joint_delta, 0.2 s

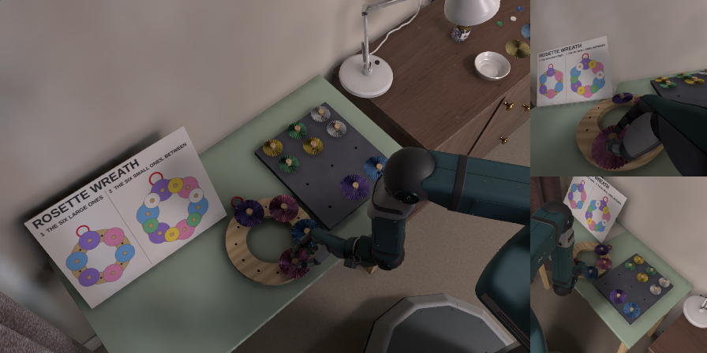R joints -36 89 101 -72 65, 454 332 851, 14 78 -61, 98 -18 0, 4, tips 16 32 124, 16 59 125, 6 45 63. Torso joints 872. Base. Camera 117 671 2132, 40 -28 -87, -59 -81 -1

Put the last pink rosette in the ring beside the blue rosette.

R500511489501500496t501511497i501490497m500500500 B500500500
